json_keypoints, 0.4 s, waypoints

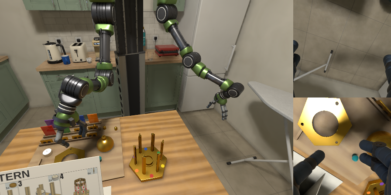R 552 -520 1003, -2 0 -100, -51 86 1, 53, tips 0 -36 145, 12 34 147, -12 34 147. L 568 399 839, 0 0 -100, -100 0 0, 126, tips 0 75 145, 12 -74 147, -12 -74 147. Base. Camera 1056 -428 1484, -75 38 -54, 45 89 1
{"right": {"points": [553.8, -519.2, 1123.2, 570.5, -551.2, 1003.1, 533.3, -487.9, 1003.5], "thumb": [0.0, -36.0, 145.3], "index": [11.5, 34.4, 146.8], "middle": [-11.5, 34.5, 146.9]}, "left": {"points": [567.8, 398.9, 959.1, 494.6, 399.1, 839.2, 640.7, 398.9, 839.0], "thumb": [0.0, 75.2, 145.4], "index": [11.5, -74.1, 146.5], "middle": [-11.5, -74.1, 146.5]}, "base": [0.0, 0.0, 0.000]}

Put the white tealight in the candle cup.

{"right": {"points": [460.5, -666.2, 1051.1, 464.5, -702.8, 931.0, 457.2, -629.2, 931.1], "thumb": [0.0, -35.8, 145.4], "index": [11.5, 34.7, 146.8], "middle": [-11.5, 34.9, 146.9]}, "left": {"points": [567.7, 398.4, 959.3, 494.6, 398.7, 839.4, 640.7, 398.5, 839.3]}, "base": [0.0, 0.1, 0.000]}
